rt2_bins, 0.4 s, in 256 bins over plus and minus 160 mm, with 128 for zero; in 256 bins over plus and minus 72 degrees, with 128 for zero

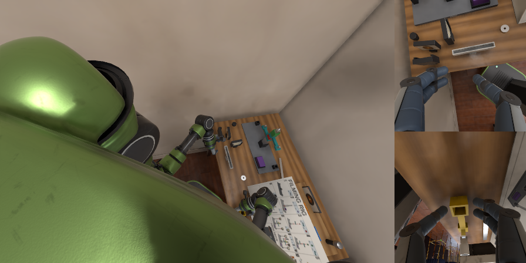R 194 -225 27, -27 -21 -94, 62 -79 0, 47, tips 0 -32 145, 12 31 147, -12 31 147. L 406 121 180, 32 -27 -91, -84 -52 -15, 46, tips 0 32 145, 12 -30 146, -12 -30 146. Base. Camera 82 36 1030, 35 25 -90, 58 -81 0

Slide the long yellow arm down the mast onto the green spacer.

0 127 128 126 128 128 128 190 128 133 128 128 124 128 128 124 128 128 128 128 128 128 128 163 128 128 128 128 128 128 128 128 128 128 128 128
